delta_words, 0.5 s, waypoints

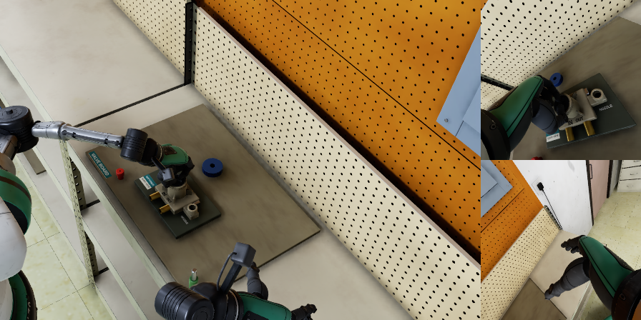R 133 827 469, 29 56 78, 82 28 -50, 96, tips 15 -12 123, 21 106 124, 4 106 125, -13 107 122, -28 104 102. L -68 1174 968, 3 100 0, -74 2 -67, 0, tips 18 -36 102, 19 -57 103, 6 -43 69, -10 -41 61, -22 -40 55. Base. Camera 1261, 6 74 67, 100 -8 0

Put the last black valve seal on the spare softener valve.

R right 2 away 3 tipaway 0 L up 13 near 2 tipnear 1 tipleft 1 open 60t496542522i495456522m500500504r500501504l500500503 B500500500
